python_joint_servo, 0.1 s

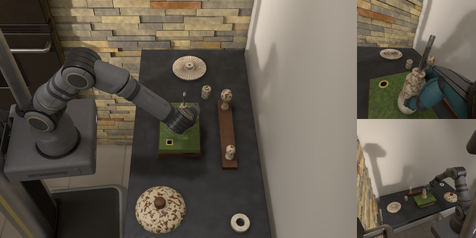R joints 18 30 5 103 57 53 -75, 495 42 95, -26 40 -88, 85 53 0, 36, tips 13 13 104, 20 62 105, 5 61 105. Torso joints 531. Base. Camera 383 -779 1134, 7 61 -79, 99 -11 0
arm.servo_j([0.313, 0.527, 0.082, 1.794, 0.991, 0.925, -1.303])
arm.gripper.move(0.036)
arm.move_thumb(0.013, 0.013, 0.104)
arm.move_index(0.020, 0.062, 0.105)
arm.move_middle(0.005, 0.061, 0.105)
torso.move(0.531)
base.move(0.000, 0.000, 0.000)

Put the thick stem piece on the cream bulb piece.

arm.servo_j([0.314, 0.521, 0.083, 1.805, 0.999, 0.913, -1.302])
arm.gripper.move(0.021)
arm.move_thumb(0.013, 0.020, 0.103)
arm.move_index(0.019, 0.058, 0.105)
arm.move_middle(0.005, 0.058, 0.104)
